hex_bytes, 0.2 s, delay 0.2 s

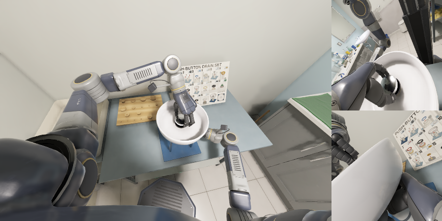R 78 521 286, -97 14 -20, -21 0 98, 13, tips 15 28 124, 16 67 125, 7 45 62, -10 43 56, -22 42 51. L 72 426 286, 1 100 0, -57 1 82, 52, tips 17 -15 124, 23 -81 125, 6 -82 125, -10 -41 57, -21 -41 52. Base. Head 13 52. Camera 659, 0 79 62, 100 0 0

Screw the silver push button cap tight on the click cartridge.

800800800800800800FEE8008008008008008008008008008008008008008008008008008008008008006BA80C83D8038007D78018007D880480D802807800800800800800800800800
